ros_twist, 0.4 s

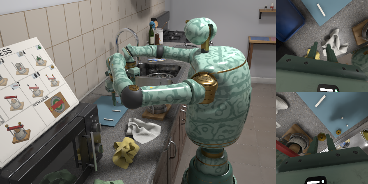R 485 -89 141, 0 1 -100, 85 -53 -1, 28. L 476 176 160, 1 0 -100, -80 -60 -1, 30. Base. Camera 59 1314 726, 24 -89 -39, -97 -25 -4

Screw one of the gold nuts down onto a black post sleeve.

right_twist: {linear: {x: -0.128, y: 0.115, z: 0.090}, angular: {x: 0.00, y: 0.00, z: 0.00}}
right_gripper: {position: 0.000}
left_twist: {linear: {x: 0.000, y: 0.000, z: 0.000}, angular: {x: 0.00, y: 0.00, z: 0.00}}
left_gripper: {position: 0.030}
cmd_vel: {linear: {x: 0.000, y: 0.000}, angular: {z: 0.000}}
